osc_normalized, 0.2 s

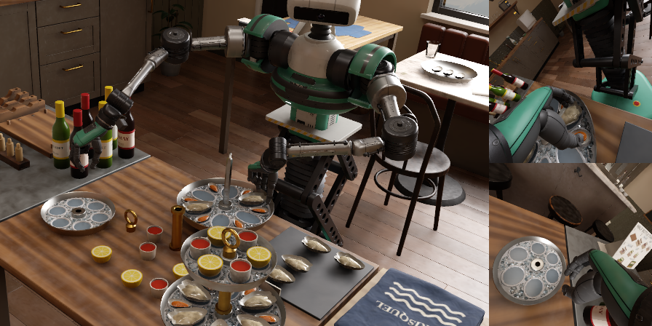R 659 -370 137, -1 0 -100, 87 -50 -1, 16, tips 15 31 124, 24 62 125, 7 62 125, -10 40 66, -21 39 60. L 357 80 113, 0 0 -100, 61 79 0, 63, tips 14 -8 124, 24 -86 125, 7 -86 125, -9 -40 66, -22 -39 59. Base. Camera 1738 945 1061, -73 -50 -46, -60 79 9

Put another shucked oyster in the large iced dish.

[0.000, 0.000, 0.000, 0.000, 0.000, 0.000, 0.66, 0.000, 0.000, 0.000, 0.000, 0.000, 0.000, 0.000, 0.000, 0.000, 0.000, 0.000, 0.000, 0.000, 0.000, 0.000, 0.005, 0.271, 0.003, -0.017, 0.004, -0.308, -0.33, 0.000, 0.000, 0.000, 0.000, 0.000, 0.000, 0.000, 0.000, 0.000, 0.000, 0.000, 0.000, 0.000, 0.000, 0.000, 0.000, 0.000, 0.000]
